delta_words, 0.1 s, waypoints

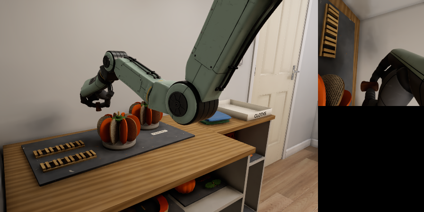R -248 229 897, 9 79 61, -99 1 13, 5, tips 22 39 128, 24 71 130, 8 54 75, -14 52 68. Base. Camera 386, 1 24 97, 100 -2 0

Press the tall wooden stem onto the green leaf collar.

R right 23 up 8 near 12 tipleft 1 close 5t501506498i501493497m500500500r500500500 B500500499
